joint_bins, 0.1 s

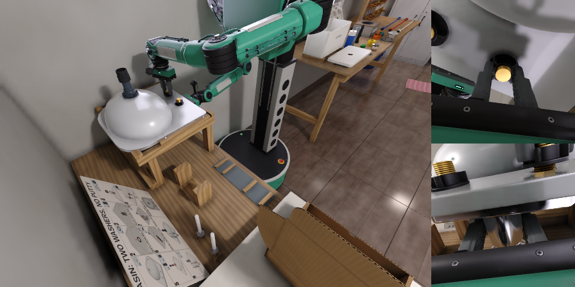R joints -22 -6 -12 108 16 11 -25, 514 -126 177, 99 9 12, 9 -100 -1, 44. L joints 82 -6 -97 80 83 -83 106, 505 -178 249, 0 0 -100, 33 -95 0, 26. Torso joints 704. Base. Camera 879 667 751, -43 -56 -70, -76 65 -5

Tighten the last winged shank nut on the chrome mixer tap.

128 128 128 130 128 127 128 58 131 128 126 129 131 130 84 46 126 128 128 128
